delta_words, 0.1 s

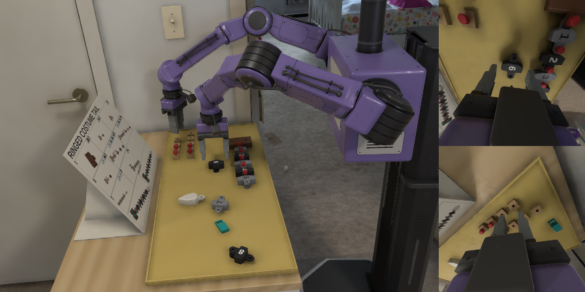R -204 643 1340, -1 100 0, 44 0 90, 27. L -66 658 1152, 0 100 0, 100 0 -3, 64. Base. Camera 1500, -4 48 88, 100 8 0

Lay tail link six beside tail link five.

R right 0 L right 1 down 16 away 1 tipaway 0 B500500500
